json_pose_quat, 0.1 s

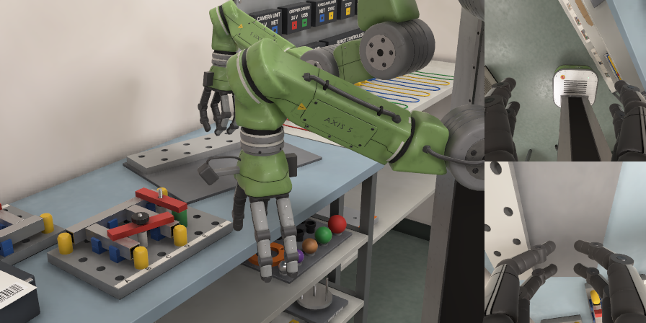R 293 -519 120, 13 7 -99, -41 91 1, 24, tips 18 -20 147, 18 20 147, -18 20 147, -18 -20 147. L 373 109 154, 0 0 -100, 0 -100 0, 126, tips 18 74 147, 18 -74 147, -18 -74 147, -18 74 147. Base. Camera 603 868 606, -24 -90 -38, -96 26 -2
{"right": {"position": [0.293, -0.519, 0.120], "rotation": [0.073, -0.210, 0.975, 0.022], "gripper": 0.024, "thumb": [0.018, -0.020, 0.147], "index": [0.018, 0.020, 0.147], "middle": [-0.018, 0.020, 0.147], "ring": [-0.018, -0.020, 0.147]}, "left": {"position": [0.373, 0.109, 0.154], "rotation": [0.000, 1.000, 0.000, -0.001], "gripper": 0.126, "thumb": [0.018, 0.074, 0.147], "index": [0.018, -0.074, 0.147], "middle": [-0.018, -0.074, 0.147], "ring": [-0.018, 0.074, 0.147]}, "base": [0.000, 0.000, 0.000]}

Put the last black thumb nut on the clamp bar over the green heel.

{"right": {"position": [0.250, -0.553, 0.115], "rotation": [0.074, -0.368, 0.926, 0.034]}}
